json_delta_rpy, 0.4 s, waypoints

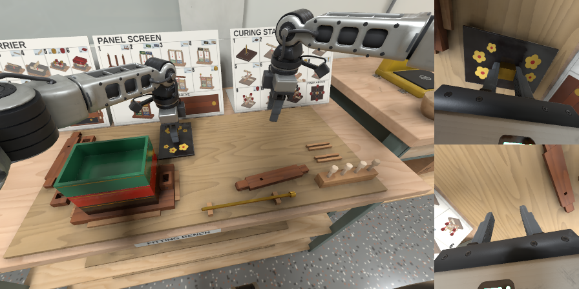R 521 -249 134, 0 0 -100, -97 25 0, 50. L 573 45 41, 0 -1 -100, 100 0 0, 28. Base. Head -10 46. Camera 119 -14 447, 68 -12 -72, -17 -98 0

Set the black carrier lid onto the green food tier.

{"left": {"position": {"x": -0.1, "y": 0.0, "z": 26.4}, "rotation": {"roll": 0.0, "pitch": 0.0, "yaw": 0.8}, "grip": 0.00}, "base": {"forward": 0.0, "left": 0.1, "turn_left": 0.0}, "head": {"pan": -0.1, "tilt": 0.0}}
